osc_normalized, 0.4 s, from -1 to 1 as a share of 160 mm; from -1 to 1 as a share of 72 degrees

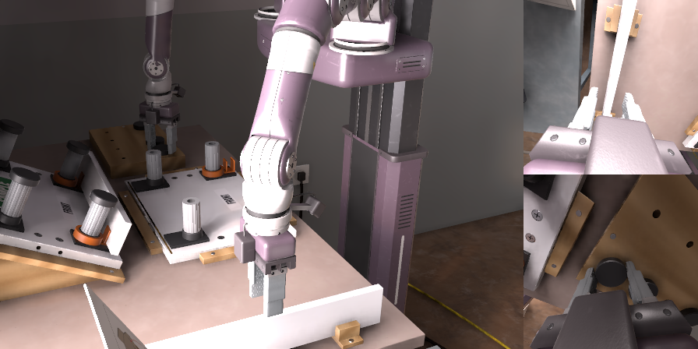R 357 -289 52, -1 0 -100, 71 -71 0, 51. L 429 540 114, 0 0 -100, 0 -100 0, 43. Base. Camera 772 1274 671, -38 -83 -40, -91 41 1

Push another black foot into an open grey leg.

[0.000, 0.000, 0.000, 0.001, 0.000, 0.000, 0.14, 0.000, 0.000, 0.000, 0.000, 0.000, 0.000, 0.07, 0.000, 0.000, 0.000]
